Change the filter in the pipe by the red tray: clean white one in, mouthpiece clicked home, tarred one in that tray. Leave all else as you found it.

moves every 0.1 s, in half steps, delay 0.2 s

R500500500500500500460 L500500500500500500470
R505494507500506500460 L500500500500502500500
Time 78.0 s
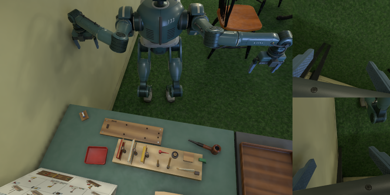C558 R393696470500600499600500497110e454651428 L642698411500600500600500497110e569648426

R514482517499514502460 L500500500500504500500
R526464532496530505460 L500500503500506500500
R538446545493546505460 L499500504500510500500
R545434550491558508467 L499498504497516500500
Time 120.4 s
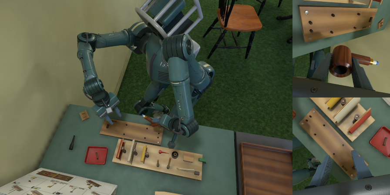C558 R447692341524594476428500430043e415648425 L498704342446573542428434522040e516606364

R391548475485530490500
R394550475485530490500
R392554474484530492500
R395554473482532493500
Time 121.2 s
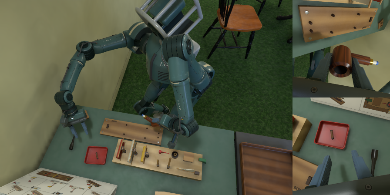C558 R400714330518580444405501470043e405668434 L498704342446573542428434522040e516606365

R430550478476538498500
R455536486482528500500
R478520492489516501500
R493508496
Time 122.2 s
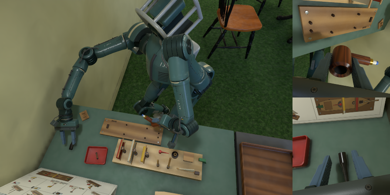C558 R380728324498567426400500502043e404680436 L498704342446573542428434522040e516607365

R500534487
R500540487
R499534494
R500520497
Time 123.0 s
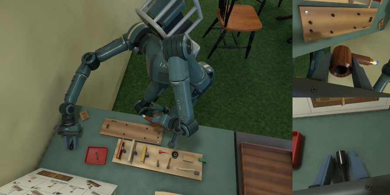C558 R380737322498567426400500502035e407686432 L498704342446573542428434522040e516607365

hold
hold
hold
hold
hold
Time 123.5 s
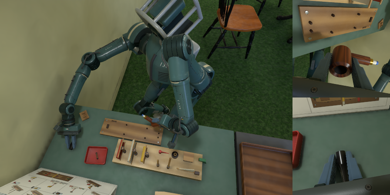C558 R380737322498567426400500502019e407686432 L498704342446573542428434522040e516607365

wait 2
R502492501
R506480502503496500500
R518460507508486499500e497468500
R537444512516476500500
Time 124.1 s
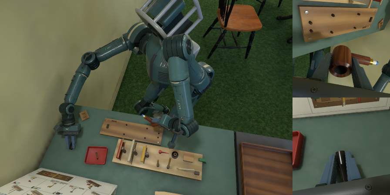C558 R381736322499567426400500502019e406686432 L498704342446573542428434522040e516607365

R563434521522466502500
R585432526525460505500
R597432530525460505500
R601438531522462505500
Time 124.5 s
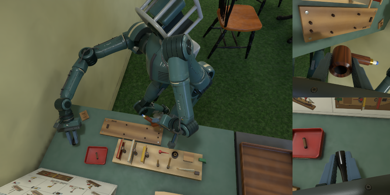C558 R391723325512576436402500482019e406678433 L498704342446573542428434522040e516606364

R605440532521464507500e505444497
R605444532521468507500e511442493
R608446532519468508500e515446489
R608448532516468508500e517450486
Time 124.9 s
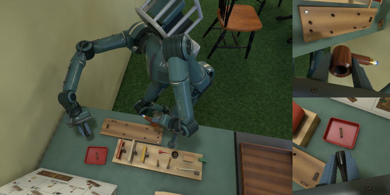C558 R413710332522586453410499456019e406666433 L498704342446573542428434522040e516606364

R608448532515468510500
R607452531517468511500
R608454529515468513500
R608456529516466516500
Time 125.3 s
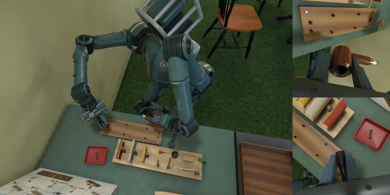C558 R436699339524592470423500436019e409655430 L498704342446573542428434522040e516606365

R605458530514462517500e549452460
R602462527515460520500e557452456
R594472521513458521500e562462453
R584484515512462520500e561472454
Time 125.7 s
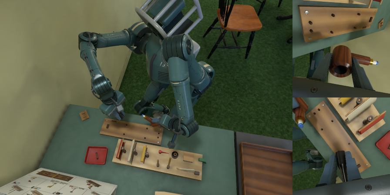C558 R459690346518598487443499418019e418645423 L498704342446573542428434522040e516606365

R563500505509472515500e549486463
R543510499504484508500
R524514496
R513510497500498500500
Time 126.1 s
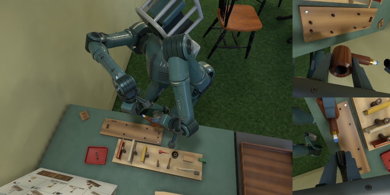C558 R476688349506600498465500406019e430639414 L498704342446573542428434522040e516606365

R505504497
hold
R500500500
hold
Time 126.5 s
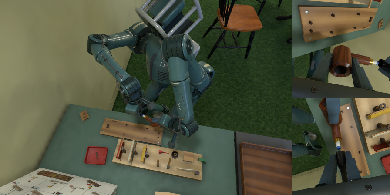C558 R478690348506600498467500406019e433639411 L498704342446573542428434522040e516606365

hold
R506504499
R511508499
R513510497502500501500
R511510496
